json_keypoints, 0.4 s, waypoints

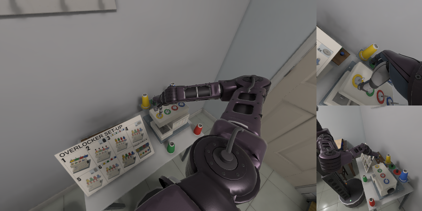R 410 -353 290, 5 -2 -100, 97 -23 5, 43, tips 12 1 104, 13 77 106, 5 37 62, -8 34 55, -18 33 50. Base. Head -45 46. Camera 107 -61 752, 49 -49 -72, -71 -71 0
{"arm": {"points": [404.0, -350.9, 409.4, 379.5, -345.7, 287.9, 440.9, -360.1, 291.3], "thumb": [12.4, 1.2, 104.5], "index": [12.7, 77.4, 105.7], "middle": [5.4, 36.7, 62.1], "ring": [-8.0, 33.9, 54.9], "little": [-18.1, 33.1, 49.5]}, "base": [0.0, 0.0, 0.000], "head": [-0.785, 0.804]}

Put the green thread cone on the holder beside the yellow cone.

{"arm": {"points": [276.7, -332.3, 298.0, 248.7, -323.9, 177.4, 309.3, -341.3, 178.6], "thumb": [12.4, 0.8, 104.4], "index": [12.8, 78.1, 105.5], "middle": [5.4, 36.2, 62.1], "ring": [-8.1, 33.7, 55.1], "little": [-18.0, 33.1, 49.6]}, "base": [0.2, 0.1, 0.000], "head": [-0.782, 0.804]}
